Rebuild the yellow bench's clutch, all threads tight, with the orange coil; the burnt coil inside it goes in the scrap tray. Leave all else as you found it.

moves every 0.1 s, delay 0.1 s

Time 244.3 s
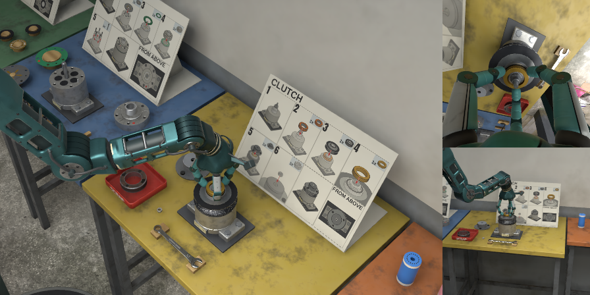C547 R493805501500600499424500435045t500469652i526515652m473515652e415755481

R500500500500443500500
R500500500501443501500t500501500
R500500500501443501500m502499499
R500499500500444501500
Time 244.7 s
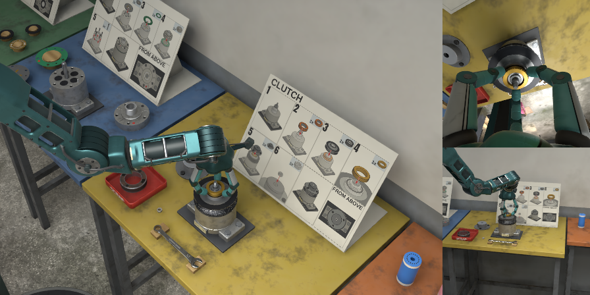C547 R494806501501600499496499400045t500469651i526515652m473516652e426747479

R499500500500448501500m503499500
R499500500499451502500t500502500
R499499500500464501500
R499498500500483501500t500503500
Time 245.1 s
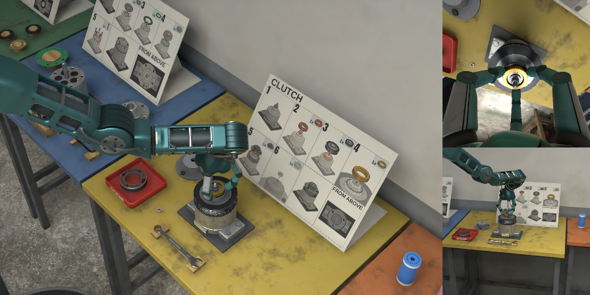C547 R494806501501600499567499425045t500468651i526515652m474515652e441732482

Rt500503499
Rm503499499
hold
Ri499499499
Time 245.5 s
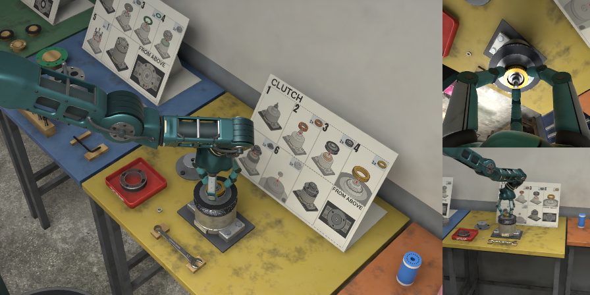C547 R493806501500600500577500436044t500469652i526515652m474515652e444727483

Rt500503499
Ri498499499
R499499499
Rm503499498
hold
Ri497498499
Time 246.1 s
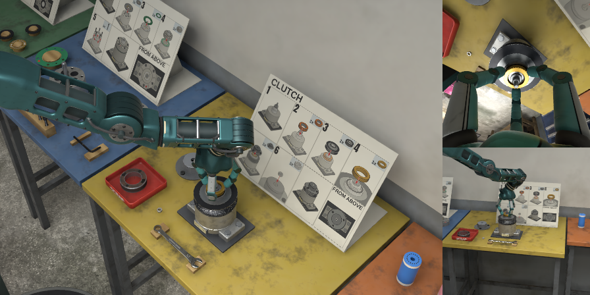C547 R493805501500600500577500436044t500469651i527515652m474515651e444728483

Rt500502500m503498500
R500500500500501500500t500508498i489494496m510494497
R500500500500503500500t500513496i482490493m517490494
R500499500501504500500t500515495i480489492m518489492
R500500500501508500500
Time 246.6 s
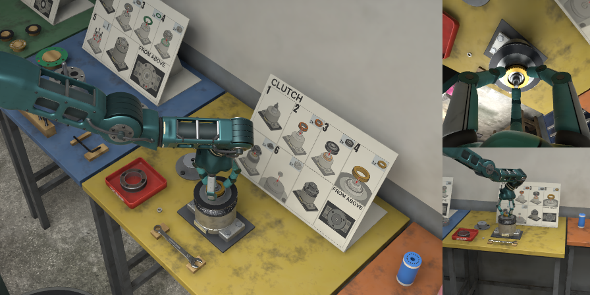C547 R493805501500600500575500434041t500470652i525515651m476514651e444728483

R501500500500526500500
R501500499500544500500
R500500499500553499500
R500500499500555499500
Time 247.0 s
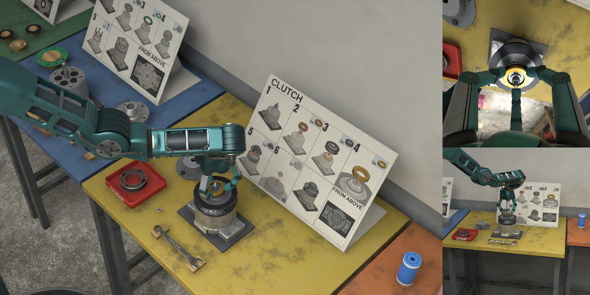C547 R493805501500600500539500408041t500470652i525514652m476514651e437737480

R501500500500556500500
R501500500500556500500
R501500499500556499500
R501500499500556499500
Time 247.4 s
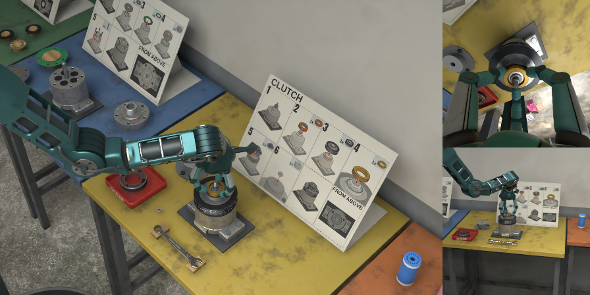C547 R493806501499600500460499408041t500470652i525514652m476514651e423750479

R501501499500556499500
R501501499500552499500
R502500499500534499500
hold
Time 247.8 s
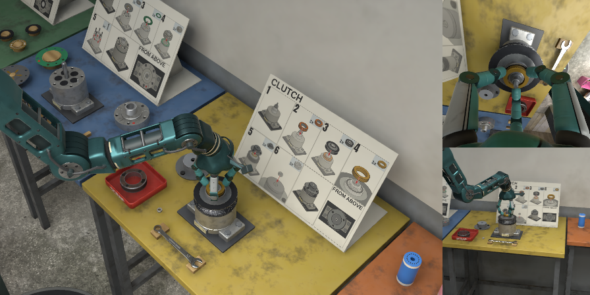C547 R493806501500600501408500461041t500471652i525514652m475514651e413756482

hold
hold
R501500499499498500500t500507498i491495497m509494497
R501500499499497500500t500499500i499500500m501500500
R501500499500496501500i501500500m499500500
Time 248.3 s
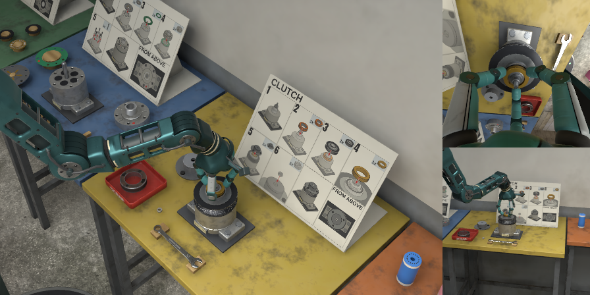C547 R493806501501600500406501465041t500471652i525514652m475514651e412756482

R501501499500492501500t500498500i501501500m499501500
R501501500500474501500
R500501500500455501500
R500500500500446500500
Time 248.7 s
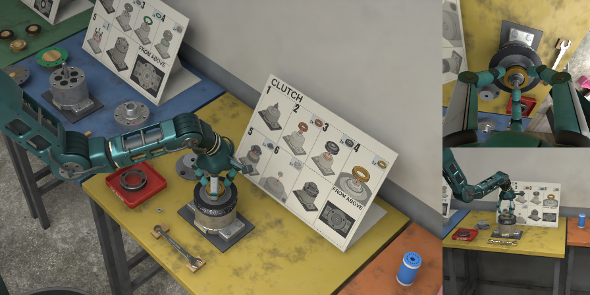C547 R493806501500600500414500450046t500469652i526515652m472516652e414756482

R500500500501443500500
R500500500501442500500m501499499
R500500500501442501500
R500500501501443501500
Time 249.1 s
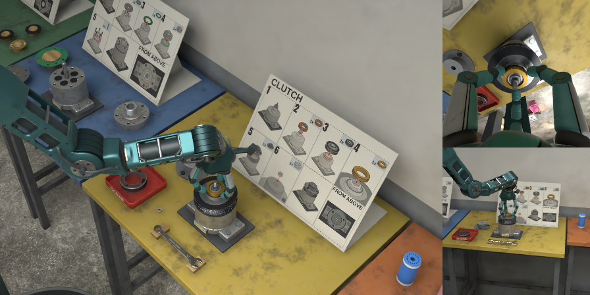C547 R494806500501600499476499403046t500468652i526515652m473516652e423750479

R500499501501444501500
R499499501500450501500t500501499
R500499500500455501500
R499499500500464501500t500502499
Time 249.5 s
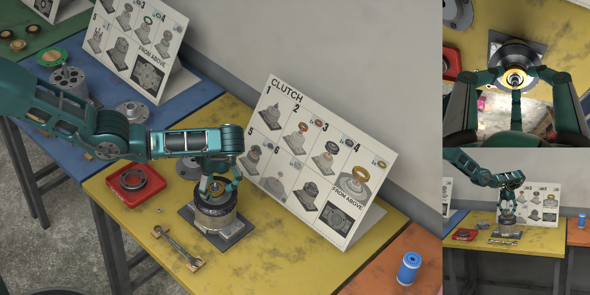C547 R494806501501600500552499415046t500467652i526515652m473516651e438736480

R499498500500480500500
R499500500500494500500
hold
hold
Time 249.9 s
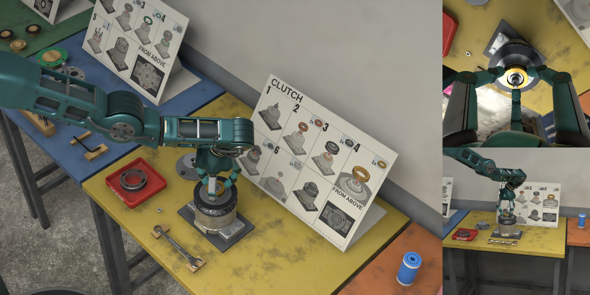C547 R493806501500600500577500437045t500468651i526515652m473516651e444727483

hold
R501500500500502500500t500498501i497498500m501499501
R500499500500503500500t500497501i496498500m502499501
R500499500500503500500
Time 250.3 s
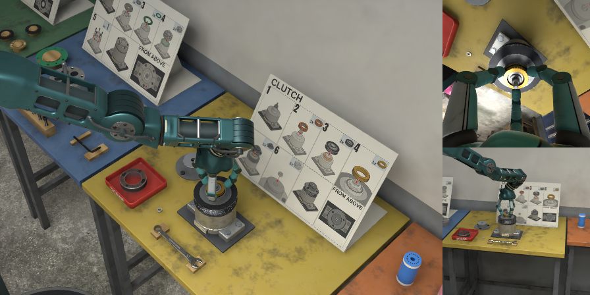C547 R493806501500600500577500436045t500468651i526515652m473515651e445727483

R500500500500506501500t500500501i499500500m499500500
R500501500500521500500t500507498i492495496m507496497
R500501500500537500500t500513496i485491493m515491494
R498501499500548500500t500516494i481489491m520488491
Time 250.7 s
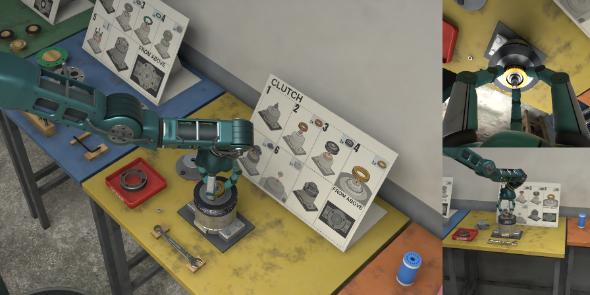C547 R494806501500600500566500425044t500467652i524514652m474515652e442731482

R499500500500553500500
R499499500500556499500
R499499501500556499500
R499499501500557499500
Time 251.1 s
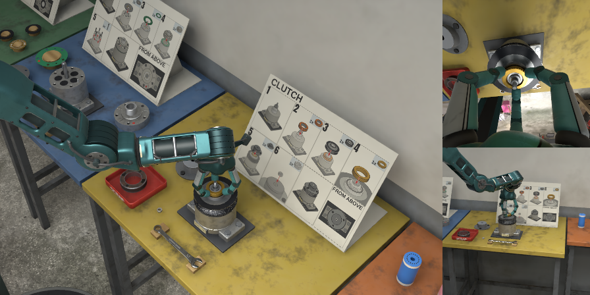C547 R494806500499600499498499400040t500469651i522513651m475514651e428746479

R499499501500556499500
R500499501500556499500
R500499501500556499500
R501499502500542499500
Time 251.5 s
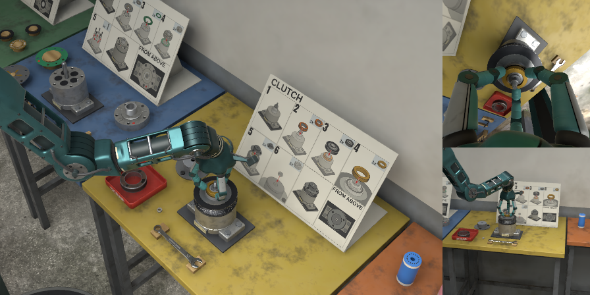C547 R493806500499600500426499433040t500470651i522513651m475514651e415755480

R502499502500520499500
hold
hold
Rt500513496m518490492
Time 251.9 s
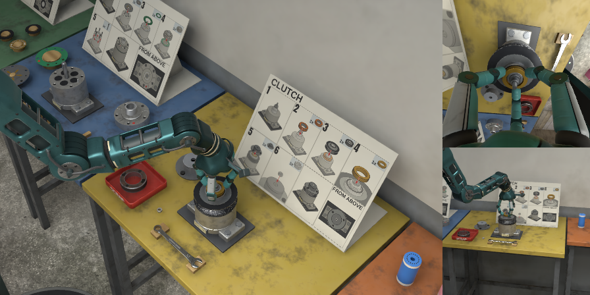C547 R493806500500600501406500466040t500470651i522513651m475514651e412756482

Rt500506498i491495497m509495497
R502499501499497500500t500499500i500500501m500500501
R502499501499496500500i501500500m499500500
R502499501500492500500t500498500i501501500m499501500
R501500501500474500500i500500499
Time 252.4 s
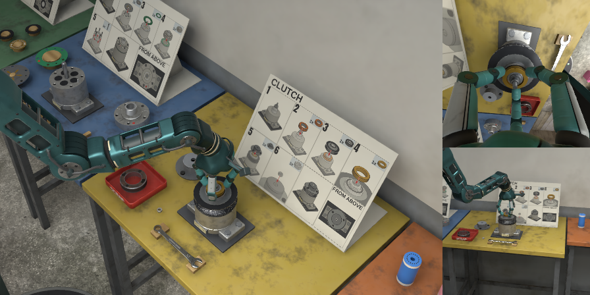C547 R493806501500600500407500464043t500469652i524514653m474515652e412756482

R500501500500455501500t500499500m500500499
R501500499500446500500t500501500
R501500500500444500500i498499499
R501500500501444500500
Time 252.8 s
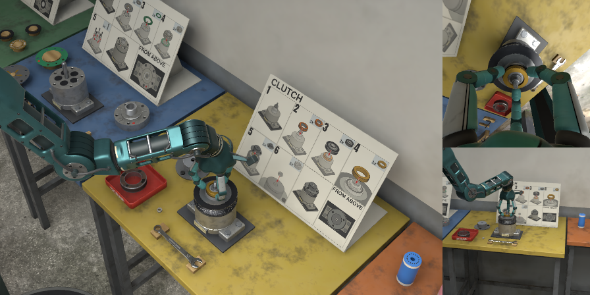C547 R493806501500600499439499421045t500468652i525515652m473515652e417754480

R501500500501444501500i498499499
R501500500500444500500
R500499500500445500500
R500499500500450501500i498499499
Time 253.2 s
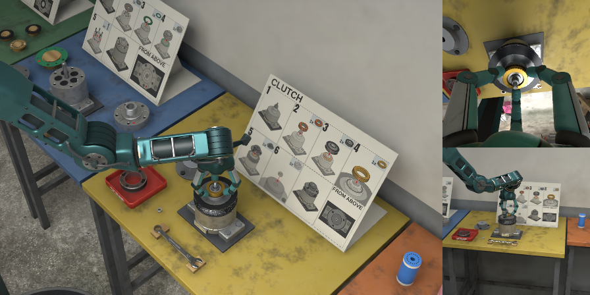C547 R494806501500600499517499401045t500468652i525514652m473516651e431744479

R500499500500455501500t500501499
R500500501500464500500
R499500500500480500500t500502499
hold
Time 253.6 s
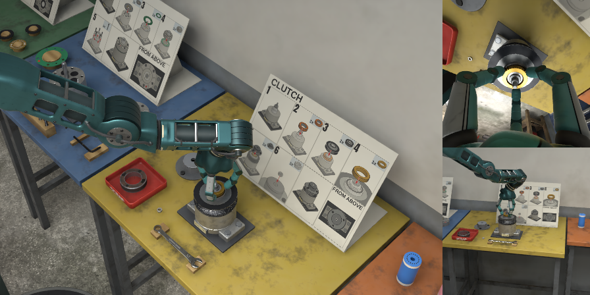C547 R494806501500600500573500432045t500468651i525514651m473516651e444728482

Rt500502500
Rt500503500i498499500
Rt500498501i502501501m502499501
R499500500500502501500t500497501
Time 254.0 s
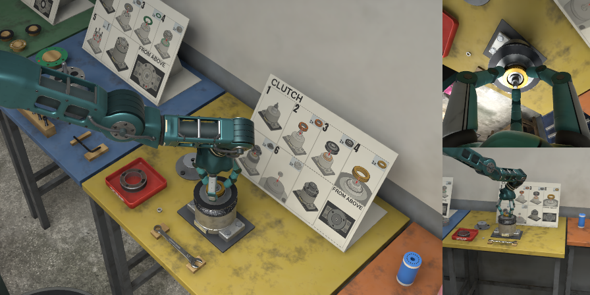C547 R494806501500600500577500436045t500468652i525515651m473516651e445726483

R500500500501503501500i502501501m503499501
R500500500501504500500t500499500m499500500
R500500500500504500500t500511497i488493496m512493495
R500500500500503500500t500523491i473484486m526485486
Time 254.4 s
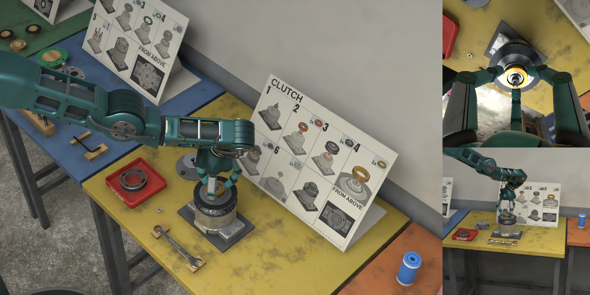C547 R493806501499600501574501433047t500466652i527516652m474515653e445727482

R501499501500510500500t500532485i462478475m537479475
R500499500500527500500i464479475
R500499500499542500500t500528486i465480476
R500499500499550499500
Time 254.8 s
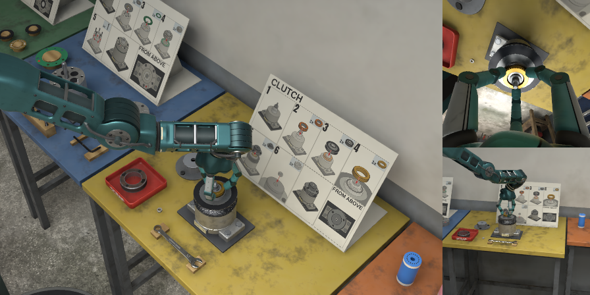C547 R493806501499600500560501420039t500471651i523514651m476514651e440733481

R500499500500554499500
R500499500500555500500
R500499500500556500500
R500499500500556500500
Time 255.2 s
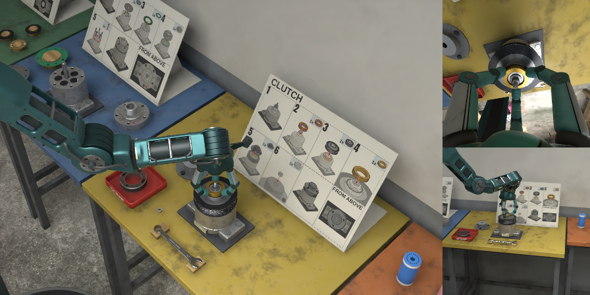C547 R493806501499600500488500401039t500471651i524514651m476514651e426748479

R500499500500555500500
R500499500499555500500
R501499500499552499500
R501499500500533499500
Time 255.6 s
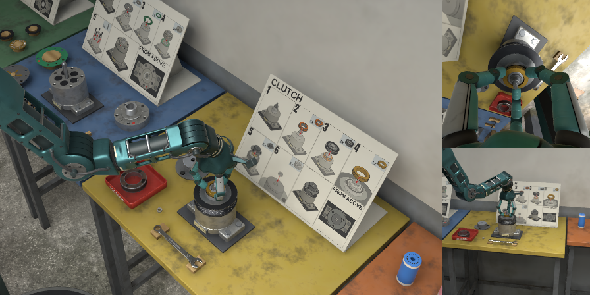C547 R493806501499600500420499440039t500471651i524514651m476514651e415755481

R501499499501513499500
hold
hold
R501499500500498501500t500521491i472485484m528484483
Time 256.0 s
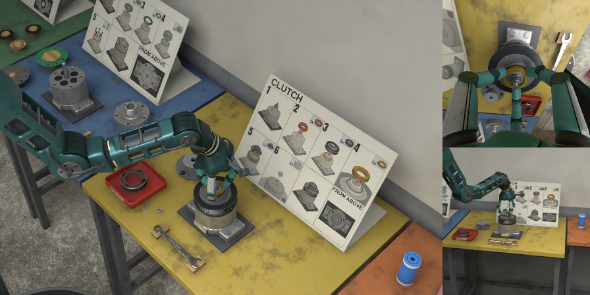C547 R493806501500600501406500466039t500471651i524514651m476514651e412756482

R501499499500497501500t500507498i490494496m511494496
R501499500500496500500t500499500i500500501m499500500
R501499500500492500500t500499500i501500500
R501500500500475500500t500499500i501500500m499500500
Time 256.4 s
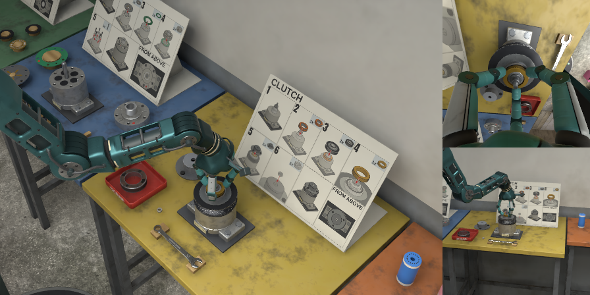C547 R493806501500600500407500463042t500470651i525514652m475514652e412756482

R500501500500457501500i500500499
R500500499500447501500
R500500499501444501500m501499499
R500500500501444501500t500500499
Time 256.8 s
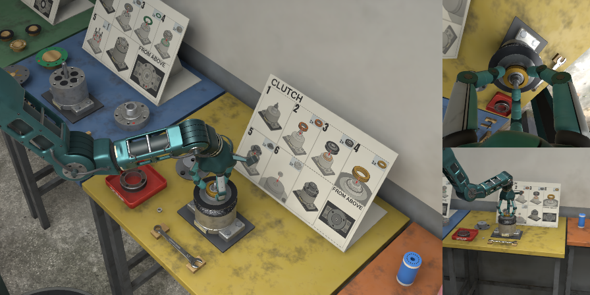C547 R493806501500600499437499422045t500468652i526515652m473515652e417754480

R500500500501445501500
R499500501501445501500m502499499
R499500501502448501500
R499500501502466501500
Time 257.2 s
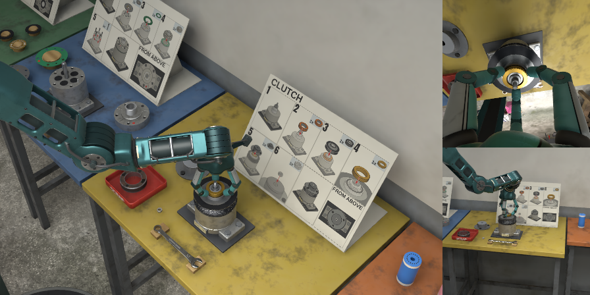C547 R494806501500600499512499401045t500468651i526515652m474515652e430744479

Rt500501500m502499500
hold
R499499500m502499500
Rt500499502i499500501m499500501
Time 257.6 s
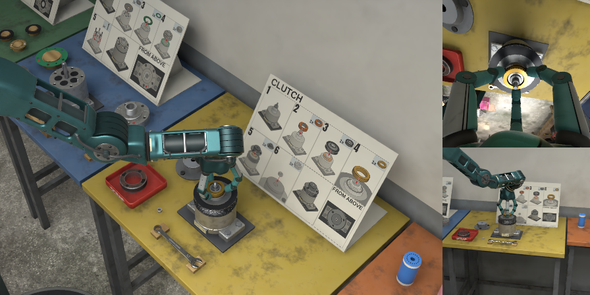C547 R493806501500600501541501409045t500468651i526515652m474515652e435739480

R500500500499501500500t500501502i501501501m498501501
R500500500499503500500t500502501
R499500500499504500500t500504500
R499500500500504500500t500501500i498499500m502499500
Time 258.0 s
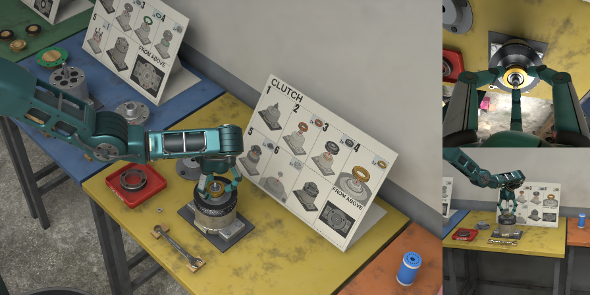C547 R493806501500600500539500408046t500469653i527515653m473516653e435739480

R500500500500503500500t500512495i484491493m517490493
R501500499500507500500t500523489i470482483m530483483
R500500499500524500500t500531484i462478474m537479475
R500500499500542500500
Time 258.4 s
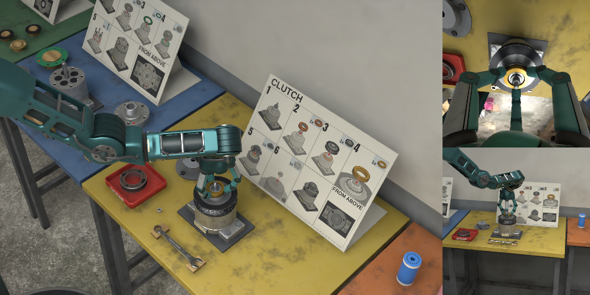C547 R493806501499600499533500405040t500471651i525514652m475514652e434741480

R500499499500552499500i464479476
R500499499500554499500
R500499499500554499500
R500499499500554500500
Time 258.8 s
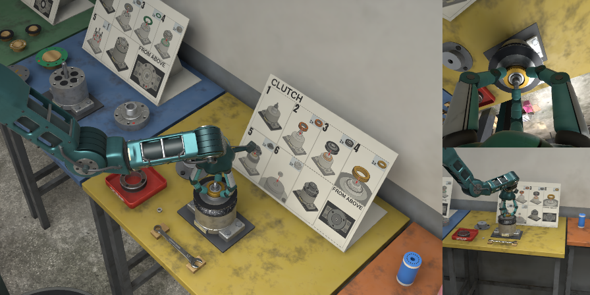C547 R493806501499600500466499406039t500472651i524514651m476514651e422751479

R500499499499554500500
R500499499499550499500
R500499499500532499500
R501499500501514499500
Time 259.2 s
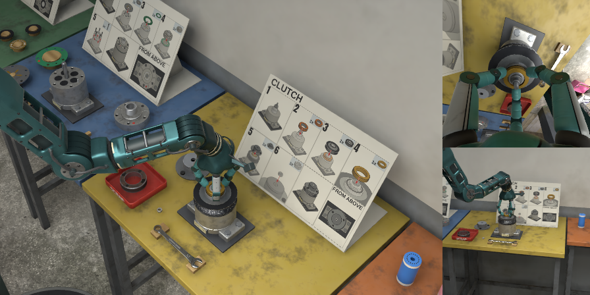C547 R493806501499600499411499455039t500472651i524514651m475514651e413756482

hold
R500499500
hold
Rt500522490i473484484m528483484
R500499500500500500500t500508497i490494496m510494496
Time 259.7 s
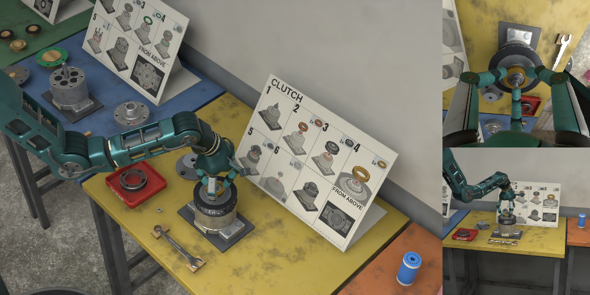C547 R493806501500600500406500465039t500472651i523513651m476514651e412756482

R500499500500498500500t500499500i500500501m500500501
R500499500500497500500t500499500i501500500m499500500
R500500500500494500500t500498500i501501500m499501500
R500501500500476501500
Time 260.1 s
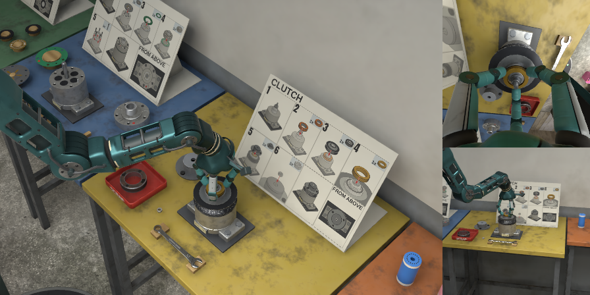C547 R493806501500600500408500462043t500470652i525514652m473515652e413756482

R499501500500456501500
R500500499500446500500i500500499
R501500499501448500500
R501499500501466500500
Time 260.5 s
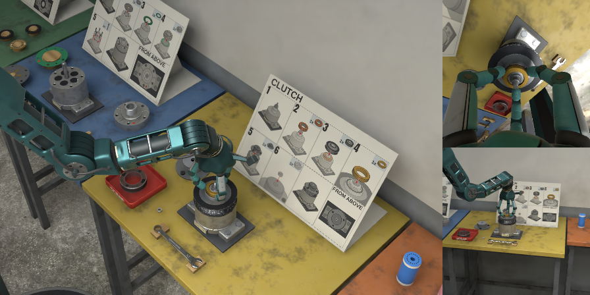C547 R493806501499600499440499420045t500468652i526515652m473516652e417754480

R500499500501487500500t500501499
hold
hold
R500500500500502500500t500500501i500500501m502499500
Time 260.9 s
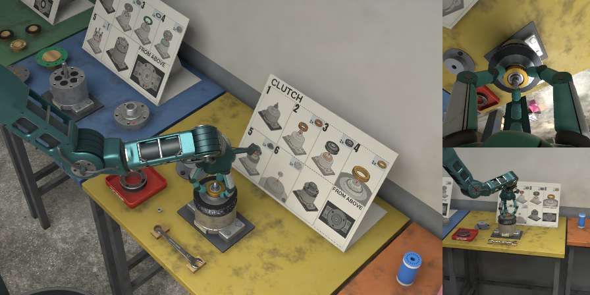C547 R493806501500600500466500406045t500469651i526515651m473516652e422751479

R500501500500503500500t500502501i498499501m503498500
R500501500500504500500
R500500500500504500500t500500501i497498500m499501500
R500500500500504500500t500505499i493496498m507496498
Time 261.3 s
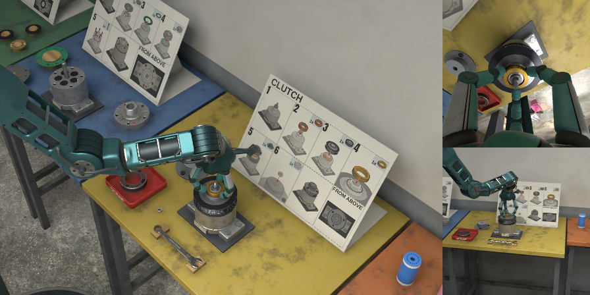C547 R493806501500600500463500407044t500469652i526515652m474515652e421751479

R500500500500507500500t500517493i479488489m522487489
R500501500500524500500t500528486i467481478m535480478
R500501500499543500500t500531484i464479474m537478474
R499500501500553500500i466480477
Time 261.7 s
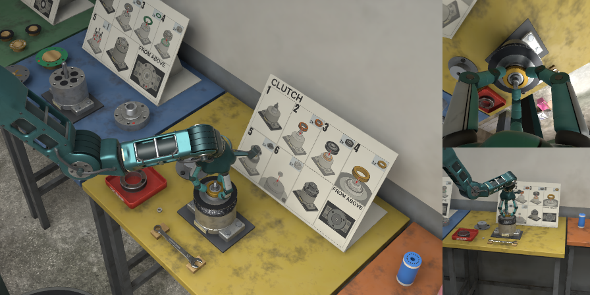C547 R493806500499600500448499415040t500470652i523513651m475515652e419753479

R500500501500553499500i467481478m536479475
R501500501500535499500t500530485m536479476
Ri469482480
hold
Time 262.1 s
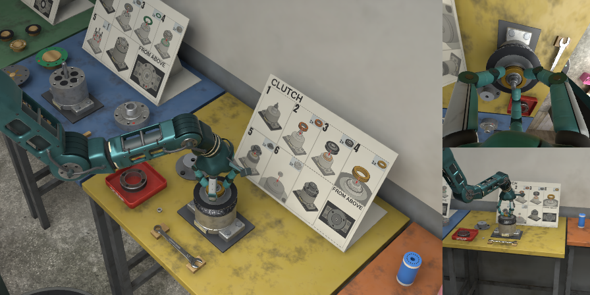C547 R493806500499600500407499462038t500469652i520512650m475514651e412756482

hold
Rt500517494i484490492m520488491
R502500503500501499500t500499500i499500500m501500500
Ri500500499m499500500
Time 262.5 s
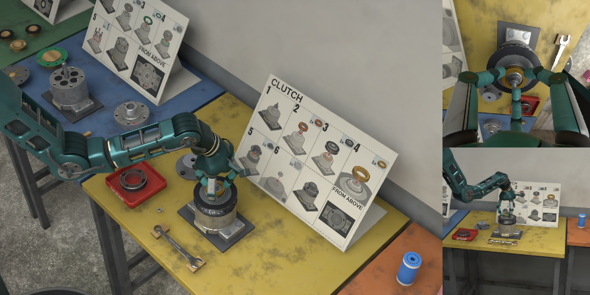C547 R493806500499600500407499464039t500470652i521512651m475514651e412756482

R502500502t500498500i500500499m499501500
Rt500497500i500500499m499501500
Rt500497500m499501500
Rt500496500i506504501m495503500
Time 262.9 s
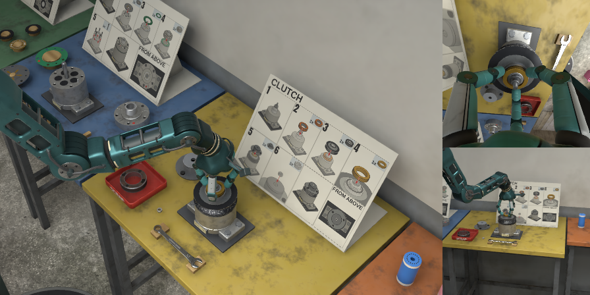C547 R493806501500600500406500465045t500467652i524514651m473516652e412756482

Ri508505501
Ri509505501
R500500499i504503501
R500490499500497500500t500494501i505503501m495503501
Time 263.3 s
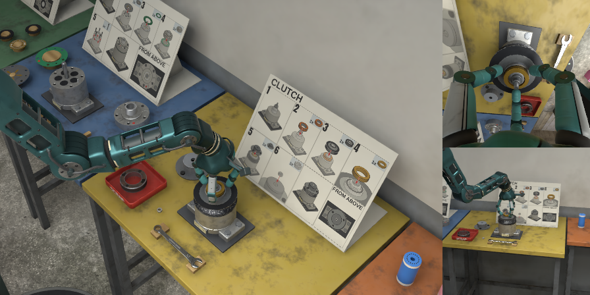C547 R493806501500600500406500465056t500464652i531518652m468518652e412756483

R500473499500493500500t500489500i508505500m491505500
R497466508500490500500t500490500i507504500
R492475523500488501500t500494500
R487487537499488501500
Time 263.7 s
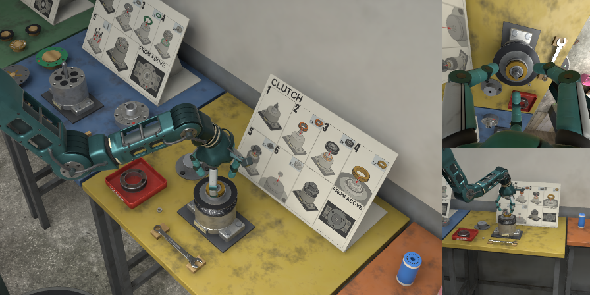C547 R493797502501600500410501457073t500454652i539522652m461522652e414755483

R484495547500488500500
R483499551500488500500
R482500551500488501500
R483501548500488500500
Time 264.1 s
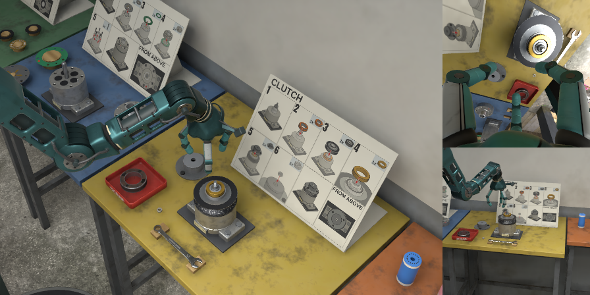C547 R487794520500600500419500442077t500452652i540523652m459524652e413755489

R484506546501488500500
R487516540501488500500
R490528532501488500500
R491539524501488500500
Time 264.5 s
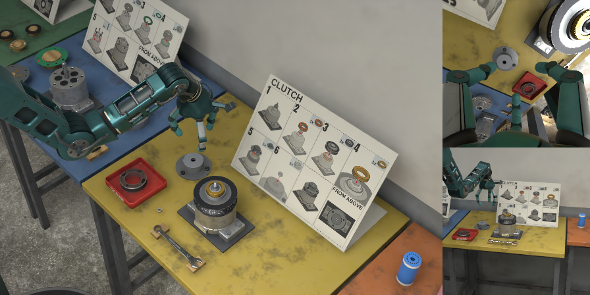C547 R481797539500600499430500428077t500452652i540523652m459524652e412754496

R493546518501489500500
R495549514500490500500
R497548509500493500500
R499539505
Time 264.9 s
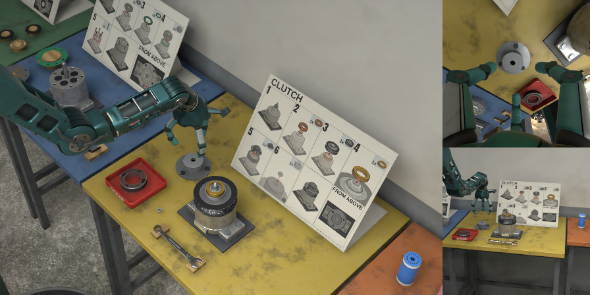C547 R478815548499600499443499418077t500452652i540523652m459524652e412753499

R499526501501499499500
R500512500
hold
hold
